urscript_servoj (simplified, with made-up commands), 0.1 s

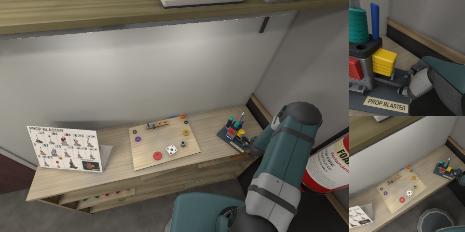R joints 23 65 107 -34 35, 578 -185 38, 28 25 -93, 64 -76 -1, 15, tips 15 24 125, 18 62 125, 7 44 63. Torso joints 781. Base. Head 11 51. Camera 12 188 927, 62 12 -78, 19 -98 0
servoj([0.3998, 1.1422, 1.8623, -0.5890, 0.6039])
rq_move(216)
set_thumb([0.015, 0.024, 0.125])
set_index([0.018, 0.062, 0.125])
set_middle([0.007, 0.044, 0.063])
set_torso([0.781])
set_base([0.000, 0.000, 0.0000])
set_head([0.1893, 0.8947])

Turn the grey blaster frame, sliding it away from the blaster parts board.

servoj([0.3983, 1.1480, 1.7952, -0.5191, 0.5338])
rq_move(255)
set_thumb([0.020, 0.059, 0.113])
set_index([0.020, 0.038, 0.114])
set_middle([0.007, 0.045, 0.062])
set_base([0.000, 0.000, 0.0002])
